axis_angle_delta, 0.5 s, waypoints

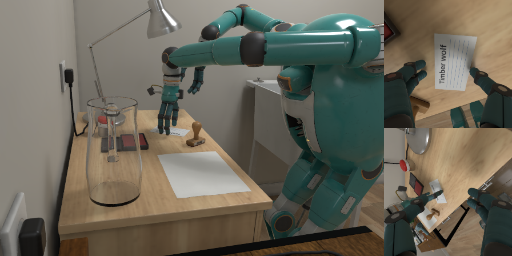R 441 -281 137, 48 33 -82, -66 -47 -58, 76, tips 0 -47 146, 12 46 147, -12 46 147. L 542 -117 23, 2 1 -100, -52 -85 -2, 84, tips 0 51 145, 12 -50 146, -12 -50 147. Camera 779 946 372, -27 -91 -31, -96 27 5

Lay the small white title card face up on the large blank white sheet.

right position: 0.0 0.0 0.0; gripper: 7.7; thumb: 0.0 0.0 -0.1; index: 0.0 0.1 0.0; middle: 0.0 0.1 0.0
left position: -0.3 -0.3 0.2; rotation: -0.01 0.05 -1.00 0.7; gripper: 8.0; thumb: 0.0 -0.4 0.0; index: 0.0 0.4 0.0; middle: 0.0 0.3 0.0
